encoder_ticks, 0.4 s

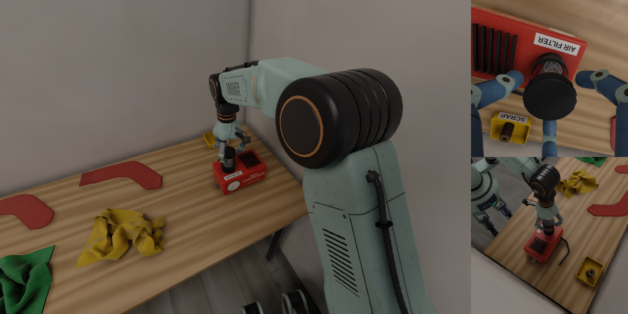R joints -11 26 77 -3 67 -77, 537 107 182, 0 0 -100, 1 100 0, 65, tips 0 -41 147, 35 20 146, -35 20 146. Torso joints 208. Camera 55 192 657, 68 -16 -72, -23 -97 0
1917,2341,2926,2019,2809,1171,65,0,-41,147,35,20,146,-35,20,146,208

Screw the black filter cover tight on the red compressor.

1917,2341,2926,2020,2808,1063,50,0,-32,147,28,16,147,-28,16,147,208
